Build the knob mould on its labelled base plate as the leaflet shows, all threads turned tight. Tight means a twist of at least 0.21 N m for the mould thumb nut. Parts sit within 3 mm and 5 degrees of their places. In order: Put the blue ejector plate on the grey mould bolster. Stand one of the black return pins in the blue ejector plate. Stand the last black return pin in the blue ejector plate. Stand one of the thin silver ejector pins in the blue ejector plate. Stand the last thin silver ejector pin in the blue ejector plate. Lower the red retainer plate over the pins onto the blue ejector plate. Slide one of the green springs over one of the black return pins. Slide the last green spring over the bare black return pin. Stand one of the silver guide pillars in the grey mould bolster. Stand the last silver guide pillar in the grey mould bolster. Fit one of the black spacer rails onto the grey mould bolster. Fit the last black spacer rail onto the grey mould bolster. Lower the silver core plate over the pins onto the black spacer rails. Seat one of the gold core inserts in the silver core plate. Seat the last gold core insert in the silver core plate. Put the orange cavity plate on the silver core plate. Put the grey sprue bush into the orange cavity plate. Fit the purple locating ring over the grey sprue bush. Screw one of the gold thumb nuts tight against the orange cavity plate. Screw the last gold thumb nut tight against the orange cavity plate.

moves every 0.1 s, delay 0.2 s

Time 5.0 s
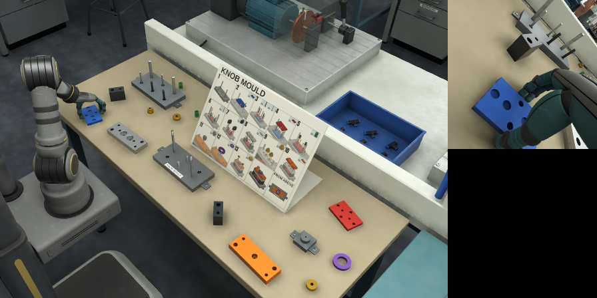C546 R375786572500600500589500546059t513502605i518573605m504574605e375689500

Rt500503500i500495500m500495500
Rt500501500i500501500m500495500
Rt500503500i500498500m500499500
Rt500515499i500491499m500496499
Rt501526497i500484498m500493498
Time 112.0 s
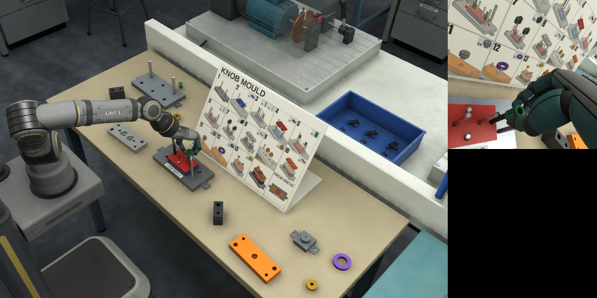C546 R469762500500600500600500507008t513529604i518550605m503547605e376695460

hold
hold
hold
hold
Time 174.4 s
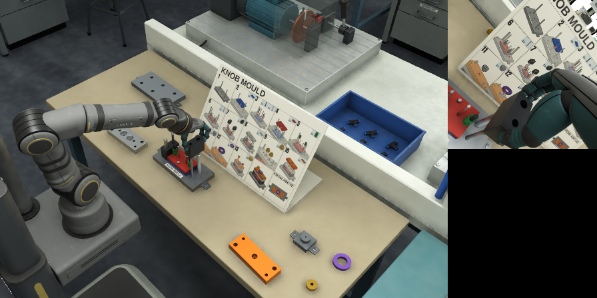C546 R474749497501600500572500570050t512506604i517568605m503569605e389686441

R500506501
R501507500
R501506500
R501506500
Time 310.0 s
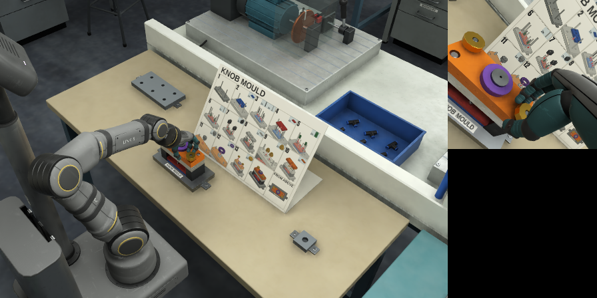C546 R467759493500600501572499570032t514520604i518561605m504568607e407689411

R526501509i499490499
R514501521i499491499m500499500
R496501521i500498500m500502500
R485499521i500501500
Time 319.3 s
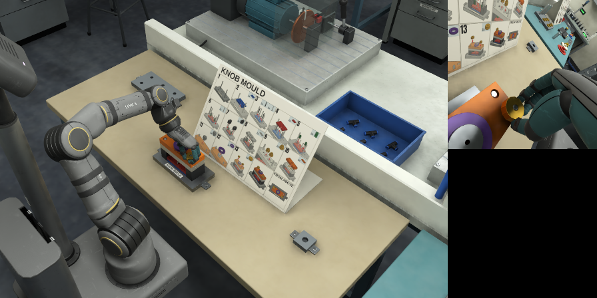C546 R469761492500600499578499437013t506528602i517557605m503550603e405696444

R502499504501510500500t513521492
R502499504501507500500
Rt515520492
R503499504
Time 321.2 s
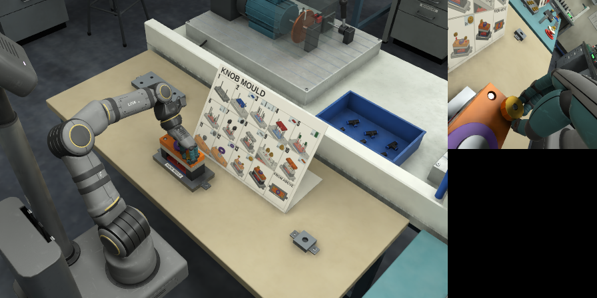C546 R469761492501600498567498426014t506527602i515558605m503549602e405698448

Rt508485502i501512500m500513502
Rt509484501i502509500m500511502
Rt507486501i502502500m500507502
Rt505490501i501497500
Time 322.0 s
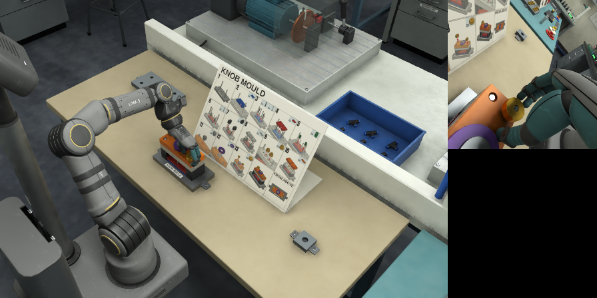C546 R470761492501600499567498426046t516507604i517566605m503565605e405698448

R506497505502492501500t498503500
R503498502501487500500t499502500
R501498500500485500500t498502500
R501498499500484500500t498503500
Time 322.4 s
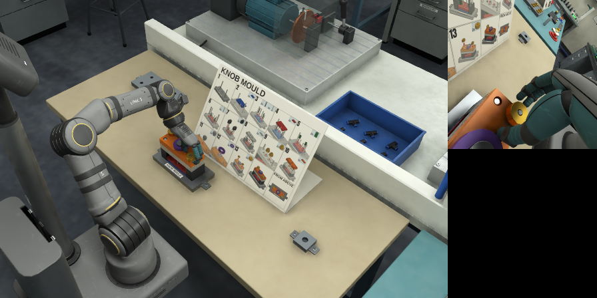C546 R471760495500600501570500429044t515509605i518566605m503565605e406698448

R501498499500484500500
R501498499500479500500
R501498500500469500500
R501499500500459500500t500501500
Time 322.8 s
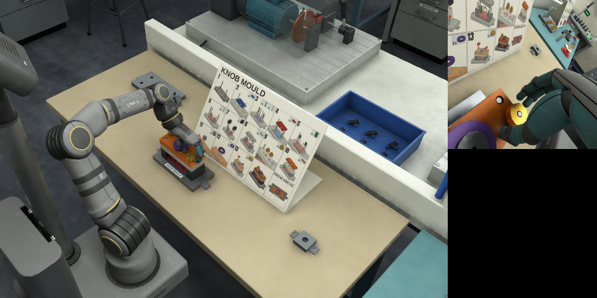C546 R471759494500600501584500446041t513512605i518566605m503565605e406694441

R501499500500453500500
R500500500500452500500
R500501500500452500500
R500502500500458500500
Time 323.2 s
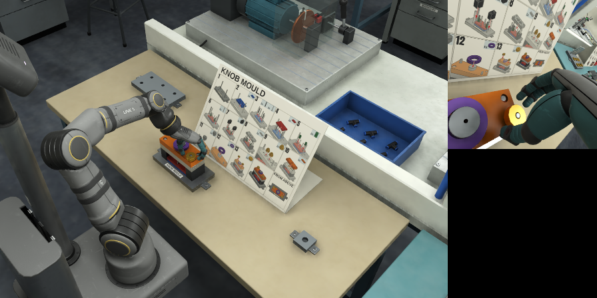C546 R471759495500600500600501494041t513513605i518566605m503565605e409689425

R501501499500468500500
R501501499500478500500
R501501500500483500500
R501501500500484500500
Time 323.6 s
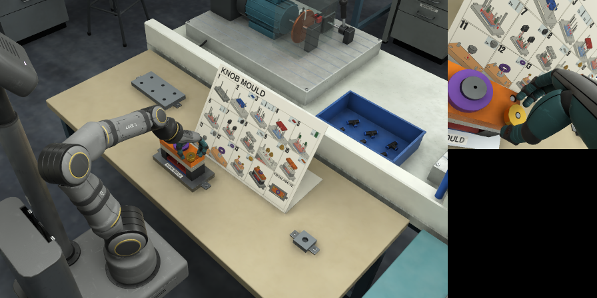C546 R471759494500600500592500539041t513513605i518566605m503565605e411688417

R501501500500485500500
R501501500500487500500
R501502500
hold
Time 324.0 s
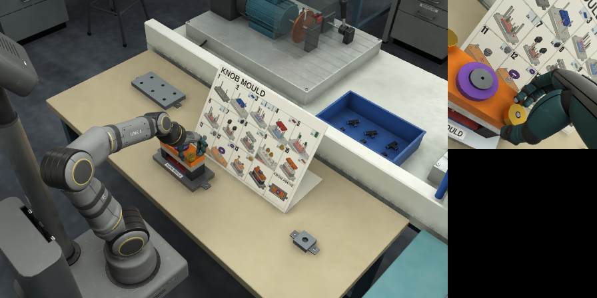C546 R471760494500600500582500558041t513513605i518566605m503565605e413687413

hold
hold
R500500498501500500500t500502500i500498500m500498500
R500500497t500508500i500492500m500492500
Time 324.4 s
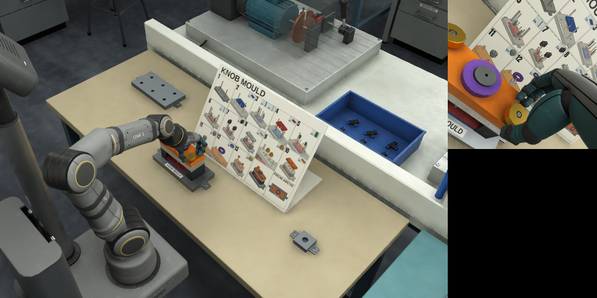C546 R471760494500600500578500563041t513513605i518566605m503565605e415686412

Rt500512500i500488500m500488500
Rt500512500i500488500m500489500
Rt500504499i500498499m500499499
Rt501514495i499492497m501498498
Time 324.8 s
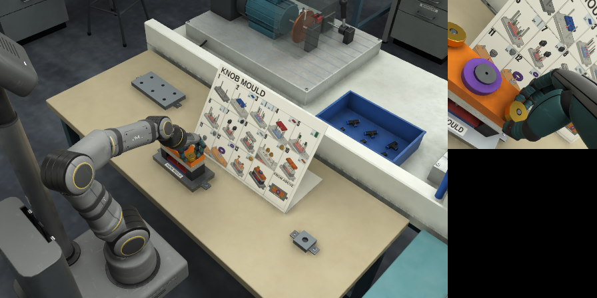C546 R471760494500600501578500563024t513520605i518558606m503556606e414687412

Rt502525490i499486494m501494496
Rt503529489i499482494m501492497
Rt503529489i499481494m500491497
hold
Rm500491497
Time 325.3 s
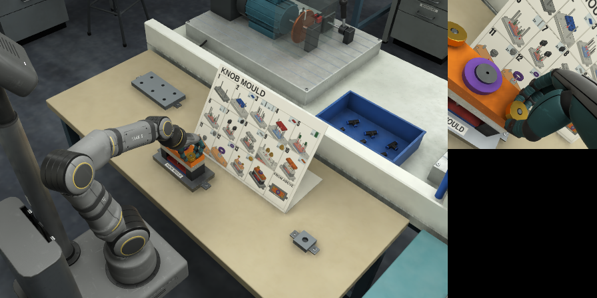C546 R470760494500600501578500563022t512522604i518557605m503556604e414687412

R501499500500501500500
R502499500500506500500
R502499500500511500500
R502500500500515500500
R502500499500517500500
R502499499500517500500t506529488
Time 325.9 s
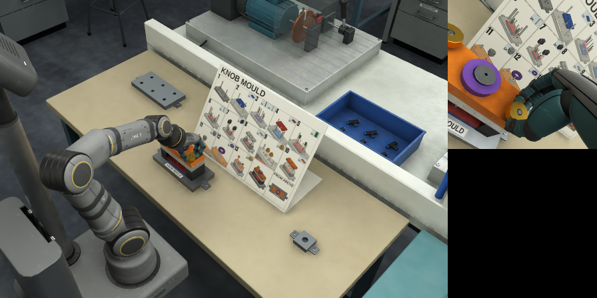C546 R470760494500600501581500558022t511522604i518557605m503556605e413687413

R502499499500517500500
R502499499500517500500
R502500499500517500500t510529488
R502499500500517500500
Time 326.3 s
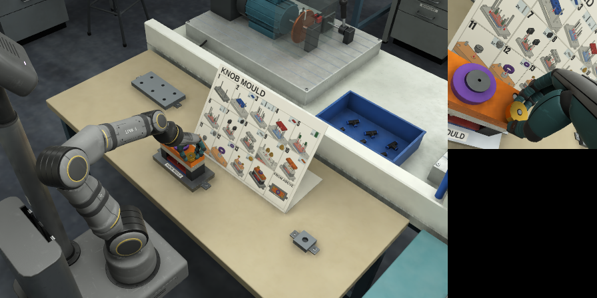C546 R470760494500600501591499540022t508522604i518556605m503556605e410688416

R501499500500517500500
R501499500500517500500t512529488
R501500500500517500500
R501499500500517501500t515529488
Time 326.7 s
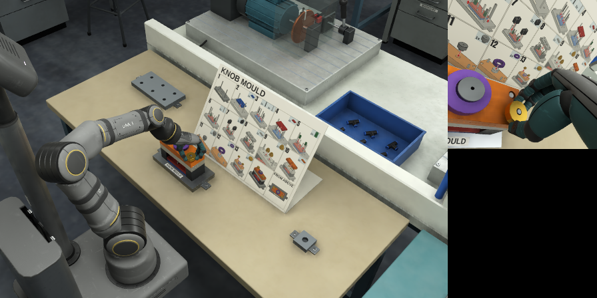C546 R471760494501600501598499518021t506523604i518556605m503556604e408689422

R501499500500517501500
R501499501500513501500t518529488i498481493
R501499503500509500500
R501499503500506500500m500496499
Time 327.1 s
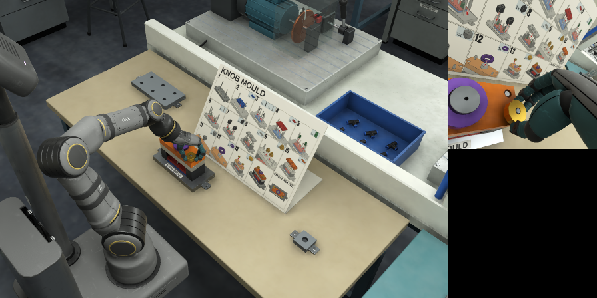C546 R471760493500600500600500497019t506524603i518556605m503553604e408689426

R501499503500506500500
R501499503500506500500t518529487
R501499503501506500500
R501499503501506500500t519529487
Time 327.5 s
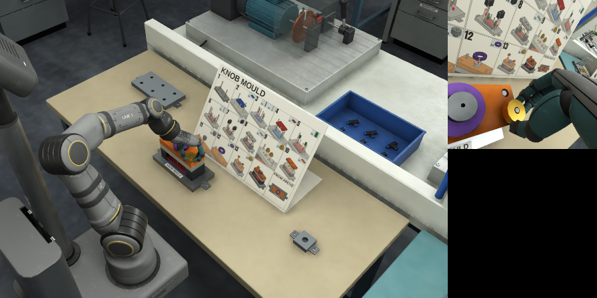C546 R471760493501600500599499490018t506524603i517556605m503552604e408689428

R501500503500506501500
R502500502500506501500
R502500502500506500500
R502500502500506500500
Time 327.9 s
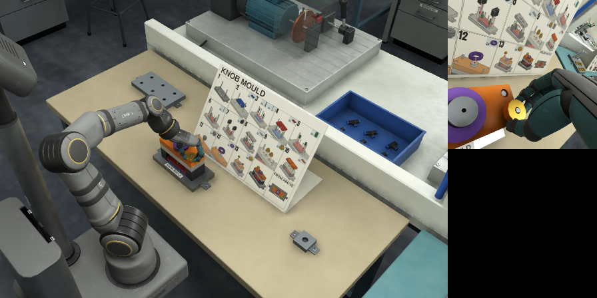C546 R470760493501600500598499483020t510523604i517557605m503554604e408690429

R502500502500506500500
R502500502501506500500
R502500503501506500500
R502500504500506500500
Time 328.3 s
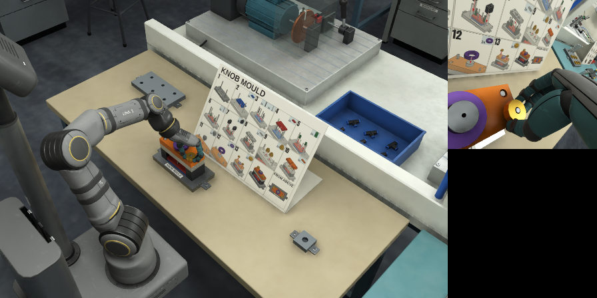C546 R470760493501600500597499476020t510523604i517557605m503554604e408690431

R502499504500506500500t516529486i500480492
R502499503500505500500
R503500504501506500500
R503500504501509500500
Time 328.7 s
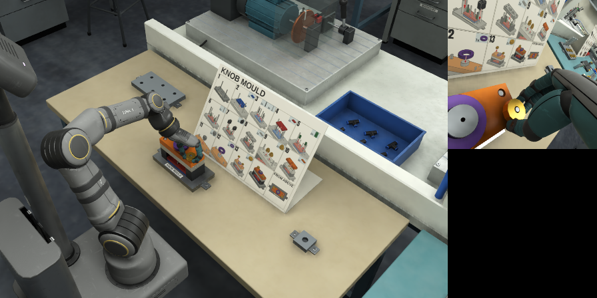C546 R470760493501600500595499469020t510523604i516557605m503553604e407691434

R503499504501513500500
R503499504501512500500
R503499504501510500500m500498499
R503499504501507500500
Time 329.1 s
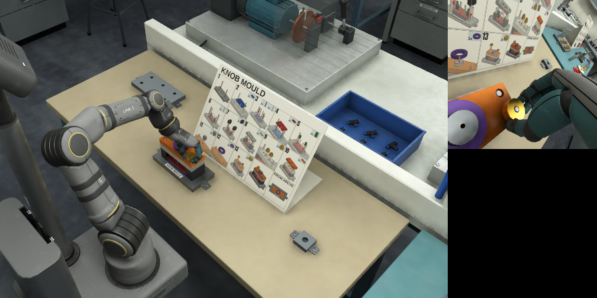C546 R470760492501600500590499457019t510523604i516557605m503552604e406693437

R503499504500506500500
R503499504500506500500
R502500501500499500500
hold
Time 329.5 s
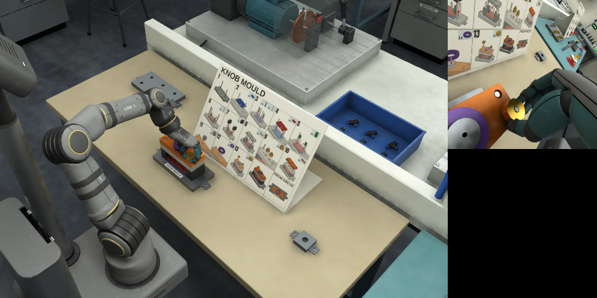C546 R470760493501600500587499450018t509524603i516557605m503552604e406693439

hold
Rt504525490i502482494m501497499
hold
R502500501500500500500
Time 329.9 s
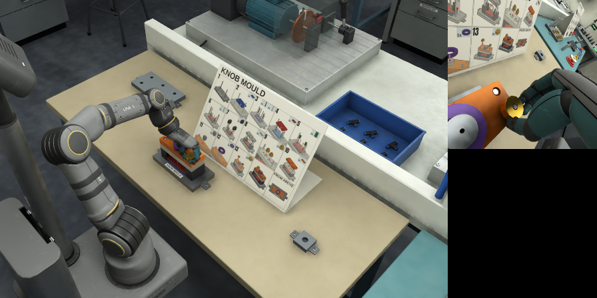C546 R469760492501600499587499451016t512525603i515557604m503551603e406693438

hold
Rt508526489i500478492m500495498
hold
R501500500500500500500
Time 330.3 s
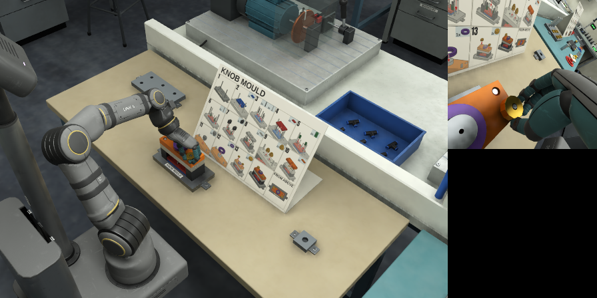C546 R469761492501600499587499451012t508528602i517557605m504549603e406693438

Rt509524490i499477492m500499500
R501500502t509521491m500498500
hold
Rm501495499
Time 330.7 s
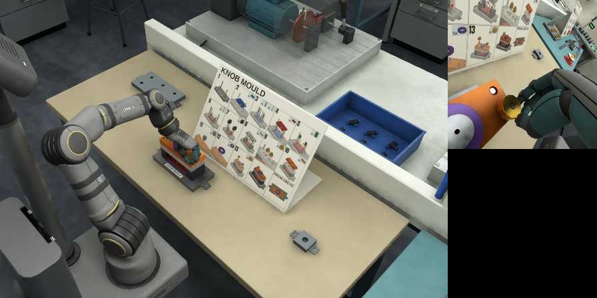C546 R470761490501600499586498450000t506537600i517553604m503546601e405693438

Rt506511495i503484494m501492498
hold
Rt505507497i503486495m500495498
Rt504492503i502498499m500504500
Rt503476506i502511501m500510501
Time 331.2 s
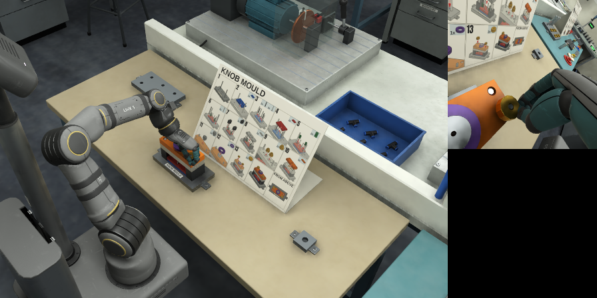C546 R470760490501600498586498449000t510543599i515549604m504548604e405693438

Rt502472506i501515501m500515501
Rt504467506i502515501m500513501
Rt505463505i501508500
Rt507460504
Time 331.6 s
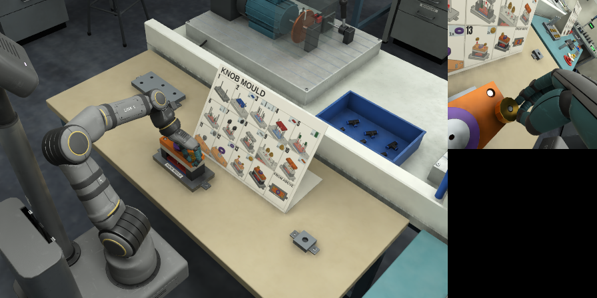C546 R471760490501600499586498450010t508539599i517562606m504561605e406693438

Rt508456503i500499500
Rt508453502
Rt508452501
R494503512t511453499
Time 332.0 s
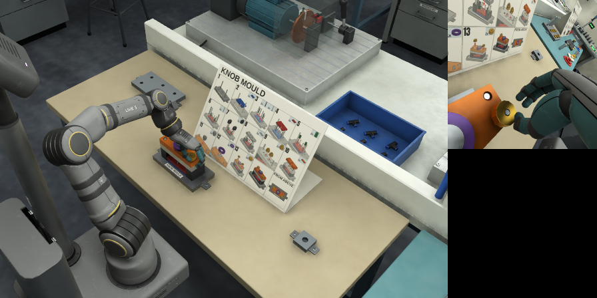C546 R472760489501600499586499450019t509533600i518564605m504564605e406693438

R497502517502498501500t512454499
R502500514501492500500t511480498
R505498505501481501500t499514502
R502498501501473500500t499523503
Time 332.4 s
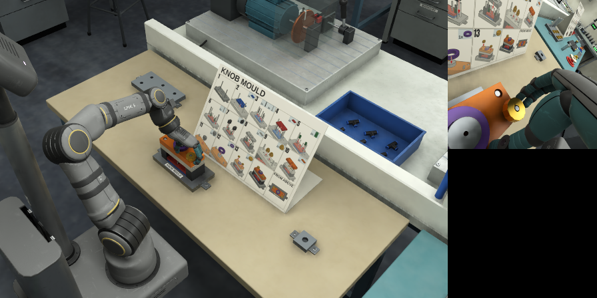C546 R470760494500600500588500453063t517489602i518564606m504564605e406693439

R500499500500469500500t498523501
R500500499500469500500t497513500
R501501499500469500500
R501501499500469500500
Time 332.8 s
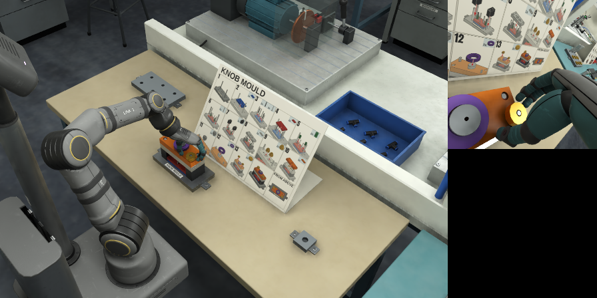C546 R471760494500600500599500487038t515513605i518564606m504564605e408689429

R501501500500469500500t499500500
R501501500500475500500t499500500
hold
hold
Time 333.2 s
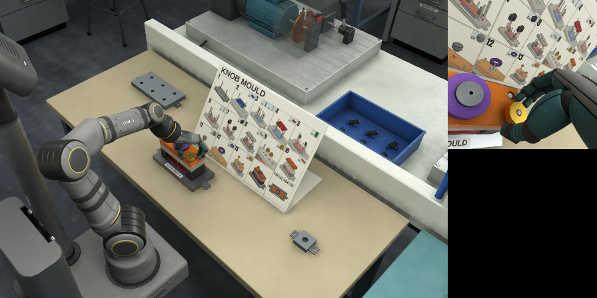C546 R471760494500600500598500521037t513515605i518564606m504564605e409688422

hold
Rt500501500i500499500m500499500
R501500500500500500500t500506500i500493500m500494500
Rt500512500i500488500m500488500
Rt500508499i500495499m500497499
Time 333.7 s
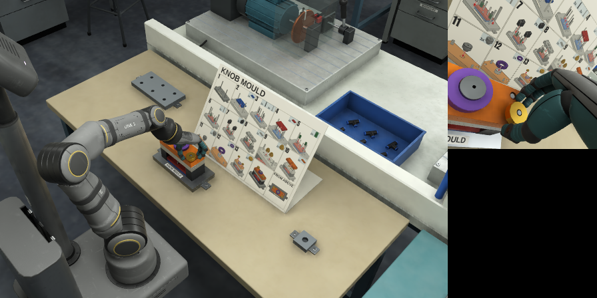C546 R471760494500600500596500528036t513515605i518563606m504564605e410688419

Rt500500499i500498500m500499500
Rt500509498i499492498m500497499
R501499500500501500500t502521494i499484496m500491498
R501499500500504500500t503532488i499478492m500488496
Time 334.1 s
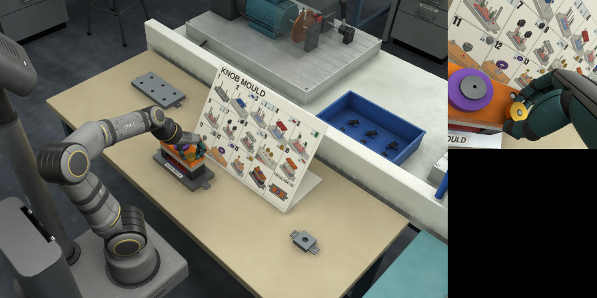C546 R471760494500600500596500528026t513519604i518558606m504559605e410688419

R501499499500508500500t503532487i499478491
R501500499500510500500t503532487i499478491m500489496
R501500499500511500500
R501499499500511500500
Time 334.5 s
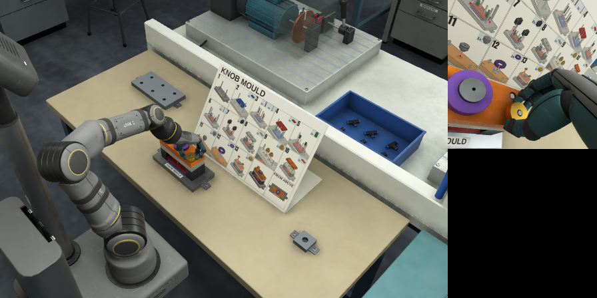C546 R471760494500600500598500521021t513522604i519555605m503556605e409688421

R501499499500511500500i495480492
R502500499500511500500t505530488i494484493m501487495
R502500498500511500500t506528489m501488495
R502500498500511500500t508527490i495485494
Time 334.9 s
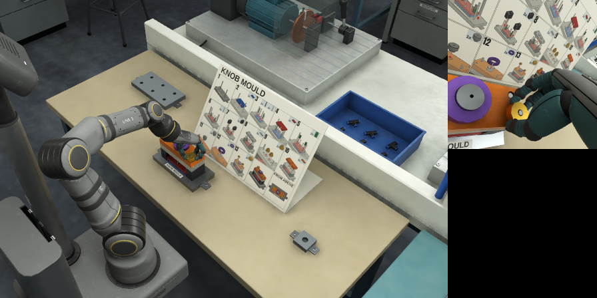C546 R470760494500600501600500508020t510522604i522552605m502557606e409688424

R502500497500512500500t509526490i496486494
R502500497500512501500t509525491m502488495
R501500497500512501500t509525491
R501500497499512501500m501489496
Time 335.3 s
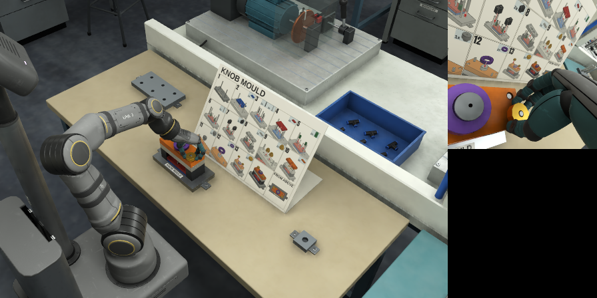C546 R471760495501600501600499494021t509522604i520553605m503557605e409689427

R501500497499511500500t510527490i497484494
R501500497499508500500t510528489i497483493m500488495
hold
Rt511529488
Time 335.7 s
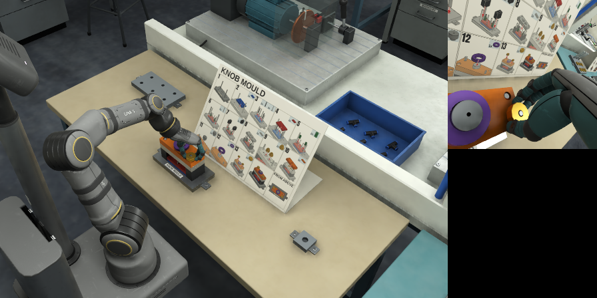C546 R471760495500600500598500482021t509522604i519554605m504557605e409689430

Rt504528488i498482493m500487495
Rt502529488i499482493m500486495
R500499498500500500500t495521491i499481492m501485494
Ri500484493m501491496
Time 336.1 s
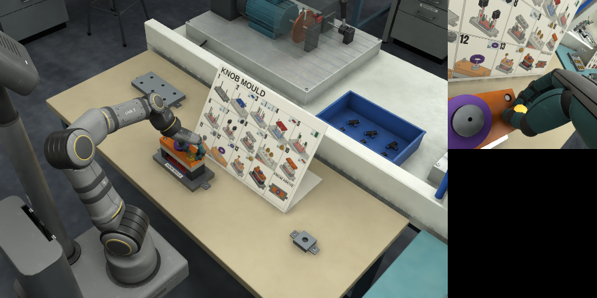C546 R471760495501600500598500481007t523534601i517551604m503556605e410689430

hold
Rt494505498
Rt493508496i498483492m501489496
Rt493509496
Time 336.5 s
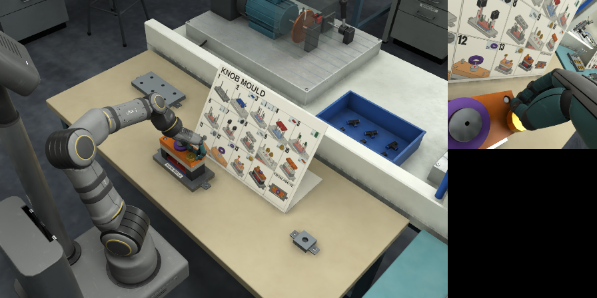C546 R472760495501600501598499481000t524545597i519547604m503553604e410689431

Rt495508496i497483493
Rt494500500i498492497m500494498
Rt493482505i499506501m500505500
Rt491470506i500517502m500511500
Rt490467506i500519502m500512500
Rt489464506i499516501m500510500
Rt487464505i499506500m500504501
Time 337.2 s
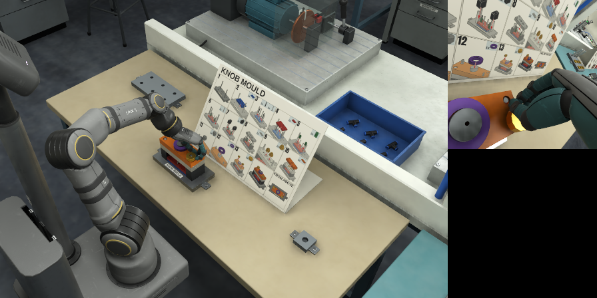C546 R472760495501600501598499481005t524539598i519556605m504559605e410689431

Rt489483500m500501500
Rt497501500i500498500m500499500
R501499498t500509501
R501499496500499501500i500498499
